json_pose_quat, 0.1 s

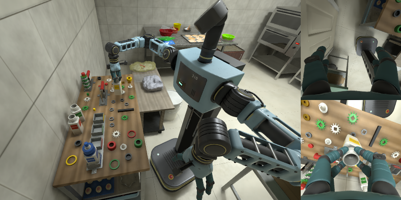R 392 -425 1068, 0 0 -100, 0 100 0, 11, tips 19 -13 130, 19 15 130, -19 18 131, -19 -16 130. L 361 342 1140, 0 0 -100, 0 -100 0, 112, tips 19 66 131, 19 -66 131, -19 -66 131, -19 66 131. Base. Camera 583 430 1628, -37 -65 -66, -89 46 5
{"right": {"position": [0.392, -0.425, 1.068], "rotation": [0.001, 0.000, 1.000, 0.001], "gripper": 0.011, "thumb": [0.019, -0.013, 0.130], "index": [0.019, 0.015, 0.130], "middle": [-0.019, 0.018, 0.131], "ring": [-0.019, -0.016, 0.130]}, "left": {"position": [0.361, 0.342, 1.140], "rotation": [0.000, 1.000, 0.000, -0.001], "gripper": 0.112, "thumb": [0.019, 0.066, 0.131], "index": [0.019, -0.066, 0.131], "middle": [-0.019, -0.066, 0.131], "ring": [-0.019, 0.066, 0.131]}, "base": [0.000, 0.000, 0.000]}

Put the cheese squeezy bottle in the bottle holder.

{"right": {"position": [0.393, -0.426, 1.067], "rotation": [0.001, 0.000, 1.000, 0.002], "gripper": 0.000, "thumb": [0.018, -0.002, 0.125], "index": [0.020, -0.005, 0.120], "middle": [-0.018, -0.007, 0.119], "ring": [-0.018, 0.006, 0.119]}, "left": {"position": [0.361, 0.341, 1.140]}, "base": [0.002, -0.013, 0.069]}
